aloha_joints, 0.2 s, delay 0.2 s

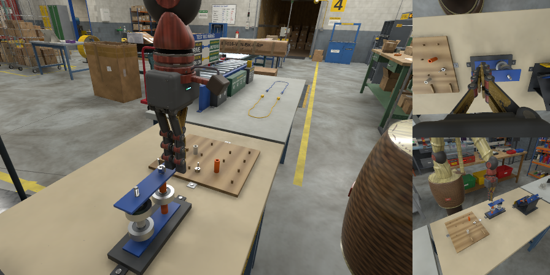R joints -43 18 32 91 -1 39 24, 447 389 153, 1 0 -100, -34 94 0, 0. Torso joints 329. Base. Camera 144 611 396, 63 -63 -45, -70 -72 3
[-0.756, 0.314, 0.555, 1.582, -0.014, 0.675, 0.418, 0.00, 0.329, 0.000, 0.000, 0.000]

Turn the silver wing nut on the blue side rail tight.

[-0.774, 0.409, 0.513, 1.468, -0.006, 0.736, 0.429, 0.00, 0.329, 0.000, 0.000, 0.000]
